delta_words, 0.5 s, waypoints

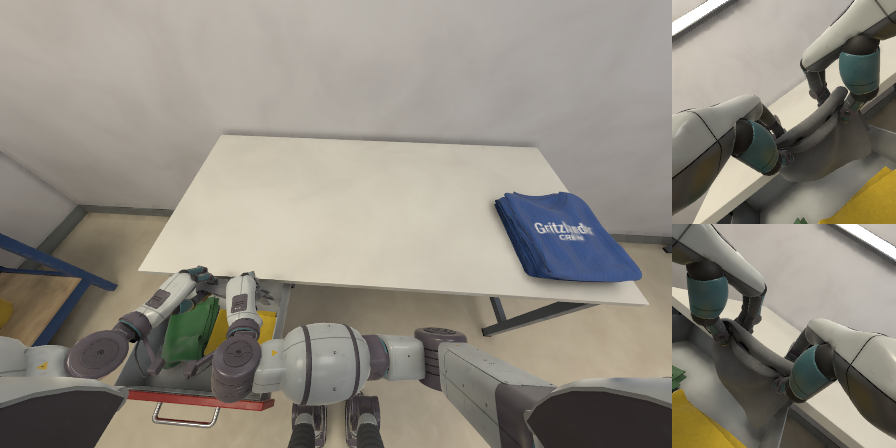R -242 635 214, -9 90 43, -17 -44 88, 5, tips 24 40 153, 27 67 154, 9 64 156. L -369 636 221, 14 90 42, -27 44 -86, 6, tips 23 -46 153, 30 -73 154, 6 -72 155. Base. Head 0 55. Camera 1489, 0 82 57, 100 0 0

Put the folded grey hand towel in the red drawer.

R left 4 down 106 near 77 tipnear 1 close 5t502537484i502479490m498486492 L left 4 down 106 near 77 tipaway 0 close 6t503466485i499522491m501513494 B500500500
